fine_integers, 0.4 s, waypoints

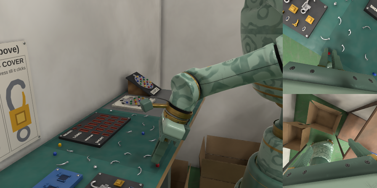R 479 -268 153, 0 0 -100, 0 -100 0, 110. L -45 479 32, 10 36 -93, 96 -27 0, 13. Base. Camera -585 639 392, 93 -21 -31, -22 -97 -1
47876,-26755,15321,-31412,0,4,11000,-4511,47880,3199,-22936,-17378,-4482,1316,0,0,0

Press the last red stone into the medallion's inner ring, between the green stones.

47897,-26738,15311,-31412,0,2,11000,-4463,47881,1842,-22941,-17376,-4497,1716,-12,-3,4
